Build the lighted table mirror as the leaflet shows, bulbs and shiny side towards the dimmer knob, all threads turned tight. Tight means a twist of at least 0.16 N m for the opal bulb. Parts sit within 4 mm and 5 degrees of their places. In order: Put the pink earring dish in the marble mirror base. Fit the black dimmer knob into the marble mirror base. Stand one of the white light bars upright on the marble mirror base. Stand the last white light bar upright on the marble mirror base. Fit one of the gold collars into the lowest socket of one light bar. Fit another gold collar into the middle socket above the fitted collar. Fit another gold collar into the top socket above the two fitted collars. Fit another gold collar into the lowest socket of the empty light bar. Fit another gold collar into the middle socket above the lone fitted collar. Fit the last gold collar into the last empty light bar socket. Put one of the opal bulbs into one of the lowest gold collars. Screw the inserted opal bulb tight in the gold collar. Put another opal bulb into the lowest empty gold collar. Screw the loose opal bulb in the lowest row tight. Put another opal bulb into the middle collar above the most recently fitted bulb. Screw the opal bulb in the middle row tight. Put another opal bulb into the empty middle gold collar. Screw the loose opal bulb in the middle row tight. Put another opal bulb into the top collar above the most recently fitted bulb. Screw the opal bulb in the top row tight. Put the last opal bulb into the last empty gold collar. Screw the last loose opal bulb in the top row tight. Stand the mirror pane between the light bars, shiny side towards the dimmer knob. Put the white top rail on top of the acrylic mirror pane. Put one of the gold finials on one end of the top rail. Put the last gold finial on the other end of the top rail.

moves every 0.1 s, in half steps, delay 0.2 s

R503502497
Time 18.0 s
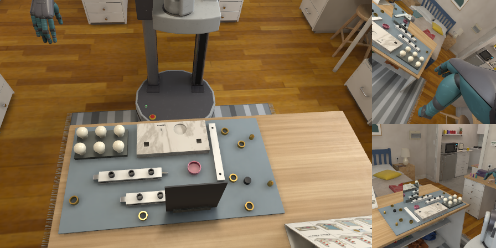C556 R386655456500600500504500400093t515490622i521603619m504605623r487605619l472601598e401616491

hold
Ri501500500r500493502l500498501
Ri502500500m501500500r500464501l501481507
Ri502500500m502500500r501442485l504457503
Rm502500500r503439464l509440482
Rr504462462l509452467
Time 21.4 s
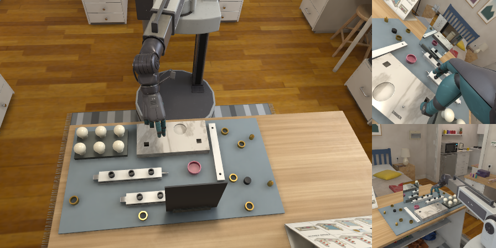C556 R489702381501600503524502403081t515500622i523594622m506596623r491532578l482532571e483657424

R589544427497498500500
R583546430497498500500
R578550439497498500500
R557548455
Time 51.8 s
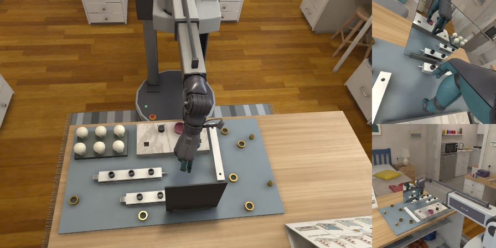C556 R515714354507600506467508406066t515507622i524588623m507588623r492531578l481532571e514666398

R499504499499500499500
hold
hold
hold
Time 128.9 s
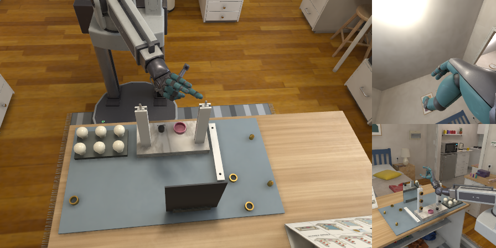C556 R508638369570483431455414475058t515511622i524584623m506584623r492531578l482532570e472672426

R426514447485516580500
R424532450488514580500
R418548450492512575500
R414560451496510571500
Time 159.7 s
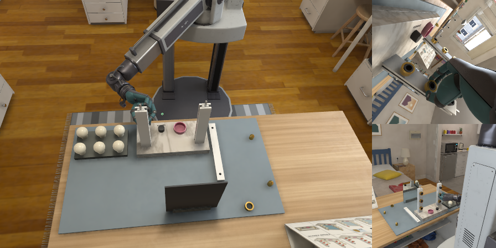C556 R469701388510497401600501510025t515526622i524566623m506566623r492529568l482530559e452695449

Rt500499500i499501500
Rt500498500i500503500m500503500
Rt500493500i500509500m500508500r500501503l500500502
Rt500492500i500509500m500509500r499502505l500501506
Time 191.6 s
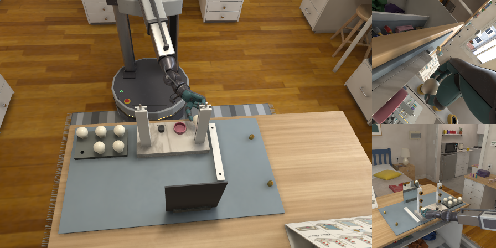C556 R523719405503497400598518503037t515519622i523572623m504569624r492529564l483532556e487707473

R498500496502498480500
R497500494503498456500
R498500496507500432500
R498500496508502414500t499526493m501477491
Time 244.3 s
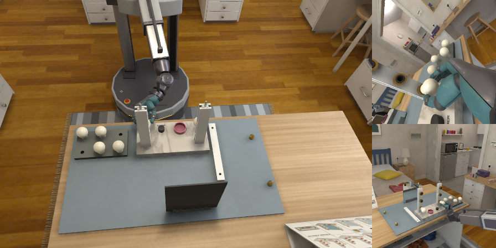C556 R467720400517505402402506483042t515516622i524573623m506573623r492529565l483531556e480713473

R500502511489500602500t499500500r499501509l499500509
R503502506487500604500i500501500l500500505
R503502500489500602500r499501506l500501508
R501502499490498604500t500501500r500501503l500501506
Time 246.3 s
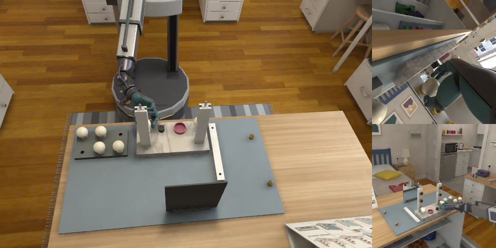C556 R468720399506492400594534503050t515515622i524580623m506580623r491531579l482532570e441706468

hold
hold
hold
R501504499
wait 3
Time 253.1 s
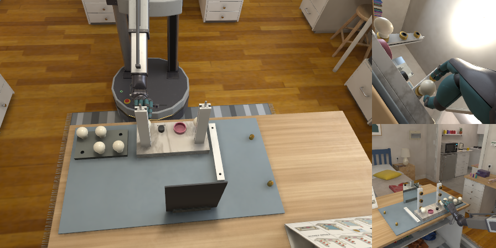C556 R468719403502503400550413499051t515515622i524580623m506580623r492531578l482532570e449731471

R498508493491498605500
R498506487490500604500
R497506483490500601500
R497506480492498592500
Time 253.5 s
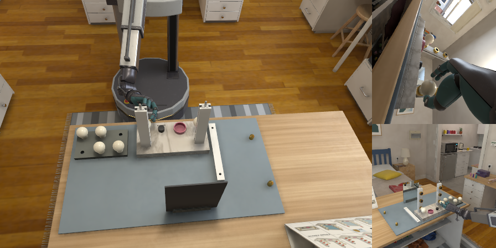C556 R468720401502496400596474503051t515515622i524580623m506580623r492531578l482532570e441718470

R497506483495500575500
R498504487497500555500
R498502493499500530500
hold
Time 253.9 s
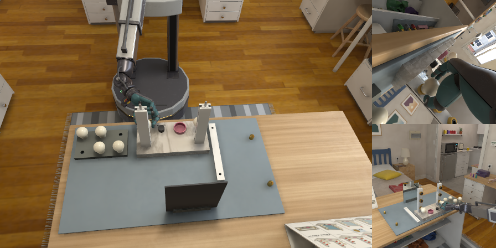C556 R468720398506493400595531503051t515515622i524580623m506580623r492531578l482532570e441706467

hold
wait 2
R501504499
hold
hold
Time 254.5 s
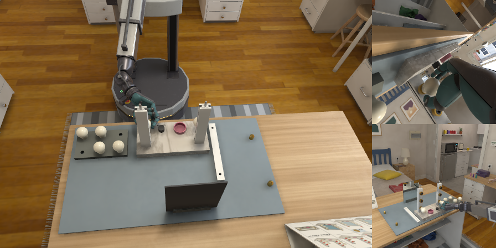C556 R468720398506493400594535503051t515515622i524580623m506580623r492531578l482532570e442705467

R500502497
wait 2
R499504499t500503500m500496500
R499504499499500499500t500504500i500498500m500495500
Rm500495500
R500504500t500503500m500495500
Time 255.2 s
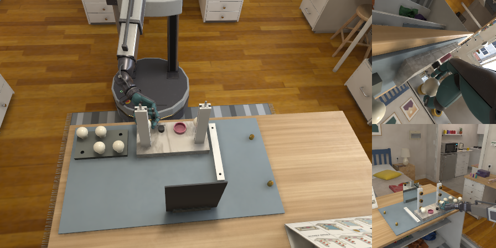C556 R468720398506493400594534503048t515516622i524580623m506578623r492531578l482532570e442706467

Rt500498500i500498500m500495500
Ri500497500m500495500
Rt500498500i500495500m500499500
Ri500493500
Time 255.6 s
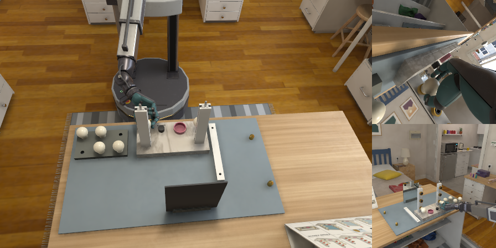C556 R469720398506493400594534503044t515516622i524578623m506573623r492531578l482532570e442706467

Ri500492500
R498504496501502496500i500492500
R498502496502502480500t500505499i500496499m500497499
R499502499503500459500t501513498i499494499m500494498r500500497l501500498
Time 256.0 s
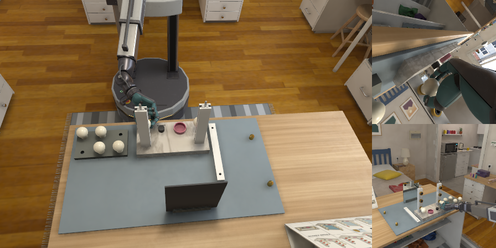C556 R469720398506493400594534503042t515515622i524571623m506572623r492531578l482532570e442706467

R499502499507500435500t501516497i499493498m500493498r500499496l501499496
R501500499508500414500t502516497i498492498m500493498r500499496
R501500499507500402500t503517497i498490498m500493498r500499496l501499496
R499500499509500398500t503520496i498490498m499492498r500499496l501500496
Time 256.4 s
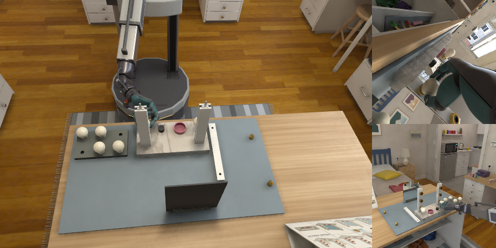C556 R469720398503496400600497503038t514517622i524569623m506570622r492531575l483532567e441715467

R499500499509498395500t503522495i498489498m499491497r500499496l501500496
R499502499509500395500t503524494i498488497m500490497r500499496l501500496
R497502497509500395500r500499496l501500496
R497502497509500395500r500499496l501500496
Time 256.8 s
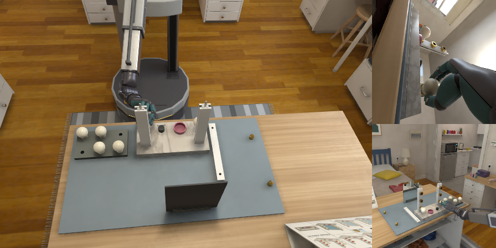C556 R468719398502501400569428500037t514517622i524569623m506569622r492529571l483531562e447729467

R497502497510500396500r500499496l500500497
R497502497510500396500
R497504497509502395500t504523494r500500497
R499504499510502396500
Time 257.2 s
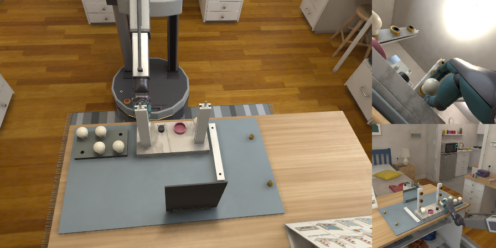C556 R468719398506507400499400493037t514517622i523568623m506569622r492528567l484531557e461734468

R499504499510500396500
R497504497511500395500
R497506497511502395500r500501498
R499506499511502395500
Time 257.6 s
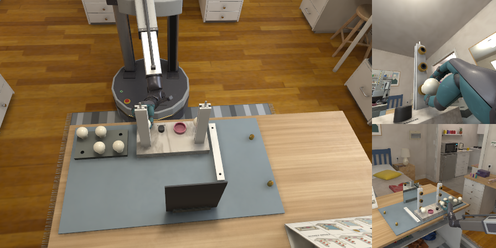C556 R468719398512508401429431486037t515517622i524569623m506569622r492528565l483531557e475728469

R499506499512500401500
R499506499510500408500
R500504497508502425500
R499504499506502445500
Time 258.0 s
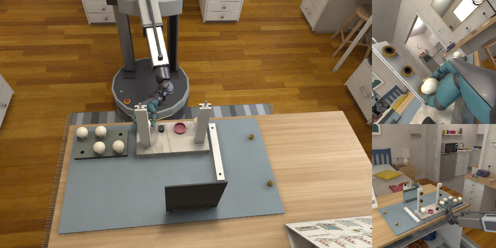C556 R468720398517505402401500483037t515517622i524569623m507569623r492529564l483531557e480713470

R499504499503500470500
hold
hold
Rt502516497i499491499m499493498r499500498
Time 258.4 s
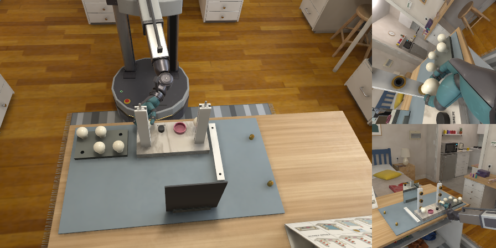C556 R468720397518502402407534484037t515517622i524569623m507569623r492529564l483531557e479708470

hold
R497502500
R496504499i499491498
R496504499
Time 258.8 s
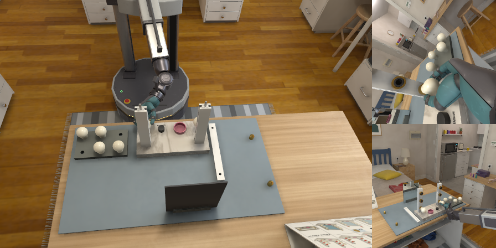C556 R468720397518502402407534484037t515517622i524569623m506569623r492529564l483531556e479708470

Rm500494498
Rt502518496m500493498
Rt503521495i499490498m500492497
Rt503522495
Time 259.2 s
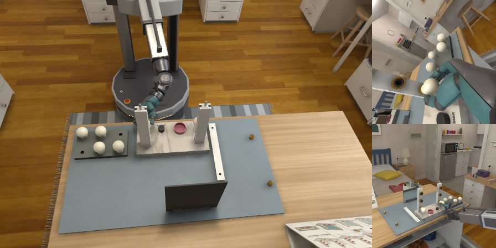C556 R468720397518502402407534484037t515517622i524569623m506569623r492529564l483531556e479708470

Rt501511498i499495499m500496498r500500499
R497502500501500499500t500499500i499500500m500501500r500500501
Ri500501500r499500500
Rt500499500m500501500r500500499
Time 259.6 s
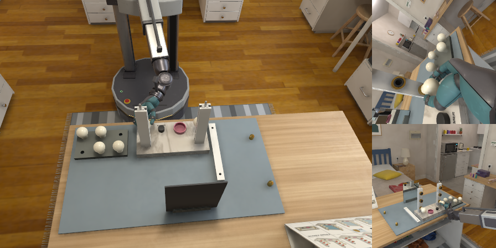C556 R468720397518502402407534484038t515516622i524569623m506569622r492529564l483531556e479708470

R499504501499500513500i500501500m500501500r500500499
R499502504497500533500t500499500i500502500m500501500
R499502510496500557500t500495500i500506500m500505500r500500501l500500501
R498500514492500578500t500496500i500509500m500508500r500501505l500500506
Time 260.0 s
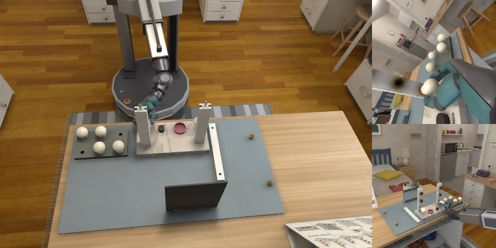C556 R467720398518503402405527483042t515515622i524571623m506571623r492528565l483531557e479710471

R498502514490500592500t500499500r500501506l500499507
R499500513489500602500t500503500m501504500l500501507
R502500507489500605500t500504500r499501503l500501504
R503502503487500604500r499501503
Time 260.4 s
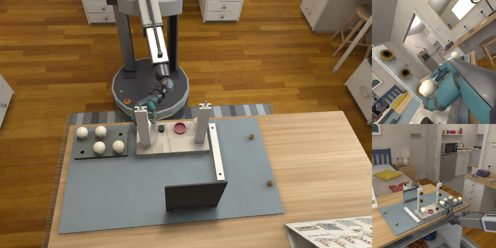C556 R467720401515507401407468484053t515511622i524579623m506579623r492529570l483530562e477723473

R501504499489500602500m500501500r500501503l500500502
R503504497490498604500r500501503l500501502
R503504497489498605500r500501503l500501502
R501506499489498605500r500501503l500501505
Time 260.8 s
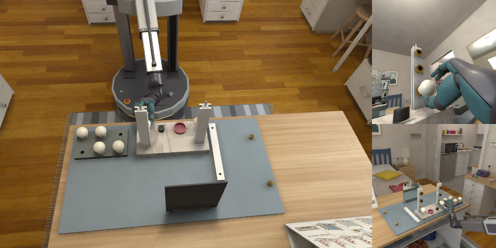C556 R467719402508508401457410489051t515514622i524580623m506580623r492530574l482531565e466733472

R501506499490498604500
R500506497490498604500l500500502
R499508499490498604500l500500501
R499508499489500605500l500500501
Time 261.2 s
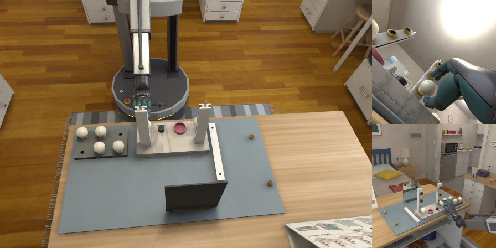C556 R468719402503504400533406497051t515515622i524580623m506580623r492532578l482532570e451732471

R498506496490500604500
R498508490491500605500
R498506484493500603500
R498506479493500598500
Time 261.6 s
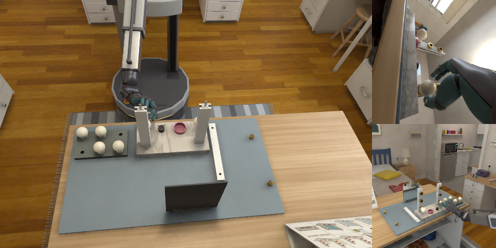C556 R468720402502497400590457503051t515515622i524580623m506580623r492532578l482532570e441720470

R497504480492500584500
R497504486496498562500
R500504492500500538500
R498504496500500514500
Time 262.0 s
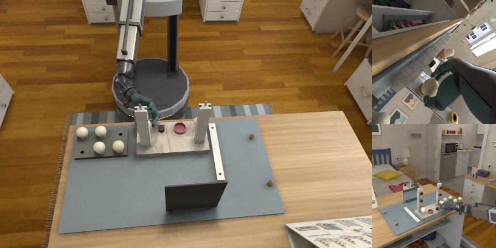C556 R468720398505492400597523503051t515515622i524580623m506580623r492532578l482532570e441707467

hold
hold
hold
hold
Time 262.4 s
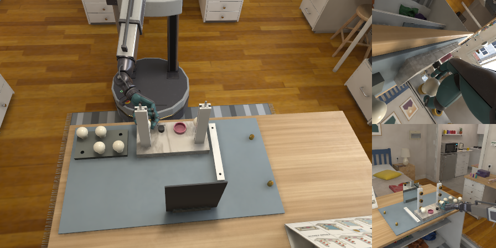C556 R468720398506493400594534503051t515515622i524580623m506580623r492532578l482532570e441706467

R500502497
R503504497
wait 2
R499502499
R499502499500502500500t500503500i500497500m500496500
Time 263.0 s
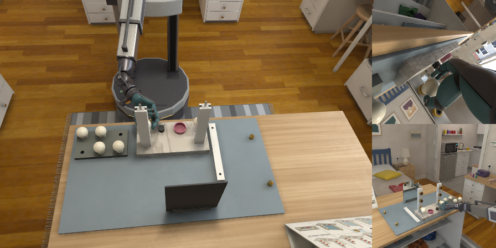C556 R469720398506493400594534503051t515515622i524580623m506580623r492532578l482532570e442706467

R501502499t500505500i500495500m500495500
Rm500495500
R500504500501502501500t500498500i500495500m500495500
Ri500494500m500495500
R500502497500500500500i500494500m500495500
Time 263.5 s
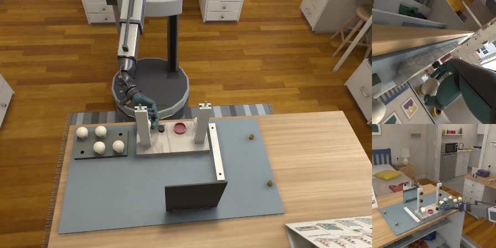C556 R469720398505493400594534502043t515517622i524575623m506575623r492532578l482532570e442706467

Ri500494500m500501500
Rt500503500i499498500m500499500
Rt501515497i499493498m500495498r500499498l501500499
R499504499500500497500t502522495i498490498m500490497r500499496l501499496
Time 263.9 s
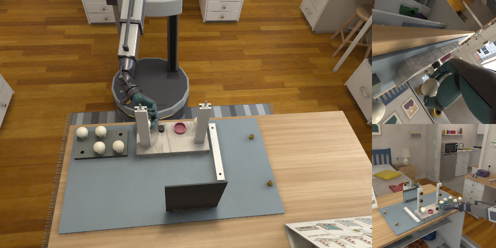C556 R469720398505493400594534502042t515514622i524570623m506572623r492532578l482532570e443706467

R499504499502500480500t501516497i499491498m500493498l502499496
R500502500505500457500t502518496i499490498m500492498r500499496l502499496
R501502499505500433500t503521495i498488497m499491497r500499496l502500496
R501500499506500415500t503525493i498487497m499489496r500499496l501499496
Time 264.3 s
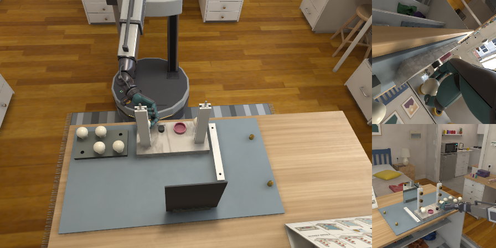C556 R469720398504494400597524502037t514517622i524569623m507570622r492531575l483531566e441709467

R499500499507500402500t504529492i498485497m499488496r500499496l501499496
R499500499509500398500t504532490i498484496m500487495r500499496l500499497
R499500499509500395500t504533489i498483496m500486495r500499496
R499502499509500395500r500499496l500501498
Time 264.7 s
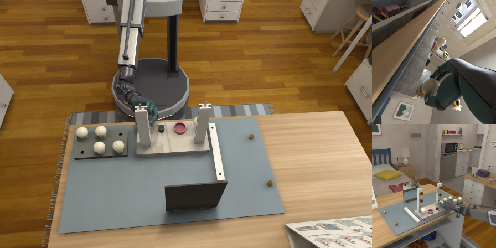C556 R469720398501498400592460501036t514517622i524568623m506569622r492529571l484530561e443722466

R499502499509500395500t505533489r500499496
R497502497507500397500
R497502497509500395500r500500497l500501498
R497502497509500395500
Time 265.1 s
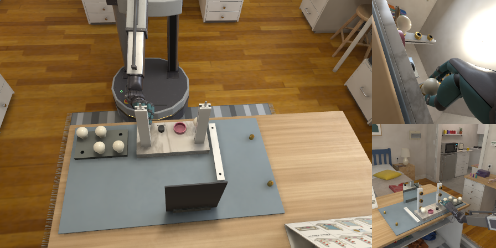C556 R468719398502505400537407496036t513518622i525568623m506569622r492528567l483530558e454733467

R497504497509502395500
R497504497510502396500t506532489i497483495r500501498
R497504497510500396500
R497504497509500395500
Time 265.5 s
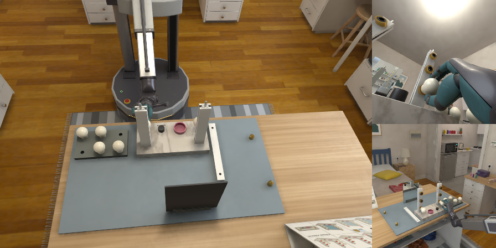C556 R468719397508508401461409490036t514518622i525569623m507569622r492528565l483531556e469732468

R499504499511502395500
R499504499511502395500
R499506499510502399500
R499506499510500408500
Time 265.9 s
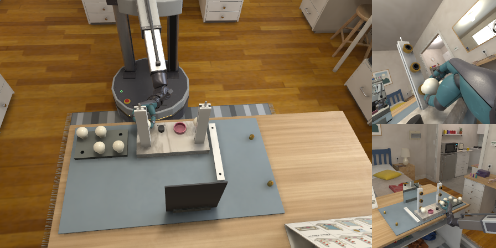C556 R468720397514507401408464484036t515518622i524569623m506569622r492529564l483531556e479720469

R500506500509500426500
R501504499507500446500
R501504499503500470500t512532490m499484494
hold
